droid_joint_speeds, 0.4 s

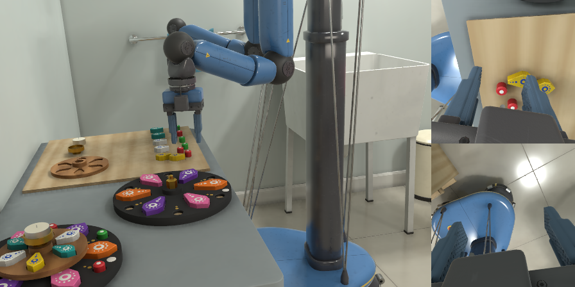R joints 20 -7 120 0 -114 -10, 363 -318 879, 0 0 -100, -17 -99 0, 94. L joints 33 -8 121 -1 -112 51, 325 378 874, 0 1 -100, 100 -10 0, 51. Torso joints 710. Base. Camera 267 1516 1207, -1 -95 -30, -100 3 -6

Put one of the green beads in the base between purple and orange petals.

[0.00, 0.00, 0.00, 0.00, 0.00, 0.00, 0.00, -0.71, -0.20, 0.10, 0.01, 0.10, 0.14, 0.46, 0.000, 0.000, 0.000, 0.000]
